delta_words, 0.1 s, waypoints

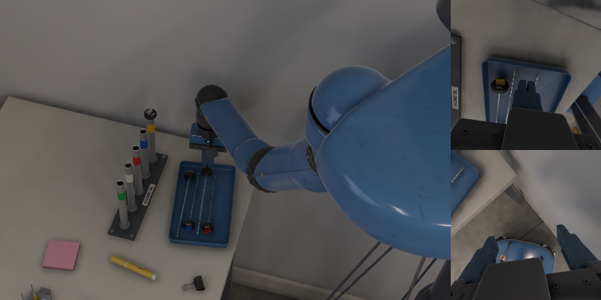R 292 1462 1179, -25 94 24, 69 0 72, 94. L 26 1552 1207, -1 99 -10, 99 0 -10, 2. Camera 1604, 4 78 63, 100 -5 0

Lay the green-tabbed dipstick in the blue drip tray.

R left 1 up 1 L down 17 tipaway 0 close 2
